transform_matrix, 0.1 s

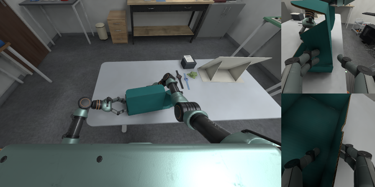R 570 -66 28, -8 63 -77, 82 48 30, 43, tips 0 -30 145, 12 31 146, -12 31 147. L 396 116 145, 16 -87 -47, -98 -18 0, 45, tips 0 32 146, 12 -30 146, -12 -31 147. Base. Head 0 57. Camera 116 0 741, 54 0 -84, 0 -100 0
right matrix: -0.562 0.823 -0.085 0.570 0.611 0.482 0.628 -0.066 0.557 0.301 -0.774 0.028; gripper: 0.043; thumb: 0.000 -0.030 0.145; index: 0.012 0.031 0.146; middle: -0.012 0.031 0.147
left matrix: 0.082 -0.984 0.159 0.396 -0.460 -0.179 -0.870 0.116 0.884 -0.002 -0.467 0.145; gripper: 0.045; thumb: 0.000 0.032 0.146; index: 0.012 -0.030 0.146; middle: -0.012 -0.031 0.147
base: 0.000 0.000 0.000
head: -0.001 1.001

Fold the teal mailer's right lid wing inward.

right matrix: -0.568 0.820 -0.076 0.568 0.610 0.481 0.630 -0.065 0.553 0.311 -0.773 0.017; gripper: 0.048; thumb: 0.000 -0.035 0.147; middle: -0.012 0.031 0.146
left matrix: 0.084 -0.984 0.158 0.404 -0.460 -0.178 -0.870 0.103 0.884 0.001 -0.467 0.144; thumb: 0.000 0.031 0.146; index: 0.012 -0.030 0.147
